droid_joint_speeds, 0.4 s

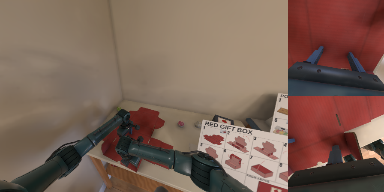R joints 50 -9 -87 73 40 -91 105, 375 114 797, 17 -8 -98, -39 -92 1, 0. L joints 40 21 -43 72 39 -93 -83, 519 196 795, 1 2 -100, -92 38 0, 78. Torso joints 445. Base. Camera 116 12 1396, 84 13 -52, 15 -99 0

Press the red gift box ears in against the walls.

[-0.01, 0.01, -0.09, 0.46, -0.02, -0.30, 0.27, 1.00, -0.01, -0.02, -0.01, -0.05, -0.01, 0.04, -0.01, 0.29, 0.002, 0.000, 0.000, 0.000]
